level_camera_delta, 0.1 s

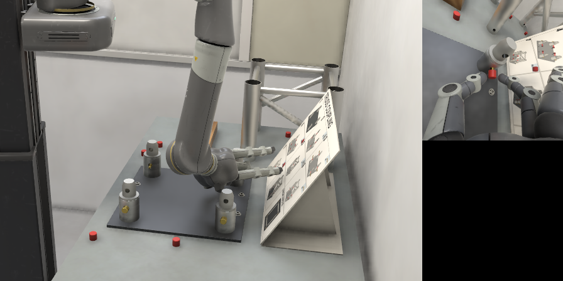R 91 724 1382, 43 56 70, 86 -50 -13, 24, tips 0 -25 176, 30 122 160, 0 22 178, -30 124 158. Base. Camera 775, 2 41 91, 100 -4 0

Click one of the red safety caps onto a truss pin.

R498499493500500500502t500498500i500503497m500502500r500501499 B500500500
